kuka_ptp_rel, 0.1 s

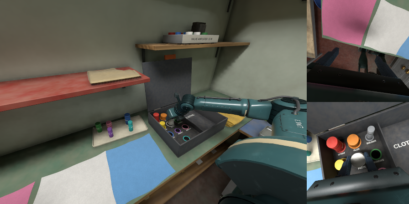R joints 70 82 -82 110 59 -53 -134, 496 -430 74, 56 -8 -82, -13 -99 1, 38. L joints 110 70 -91 129 -73 100 -120, 330 269 210, 0 0 -100, 0 -100 0, 110. Torso joints 365. Base. Head -33 30. Camera 105 -49 496, 73 -47 -50, -55 -84 0

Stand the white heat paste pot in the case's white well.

R: PTP_REL {A1 -0.07, A2 -0.26, A3 -0.02, A4 -0.34, A5 -0.05, A6 0.10, A7 -0.04}
R: GRIP(32.2)
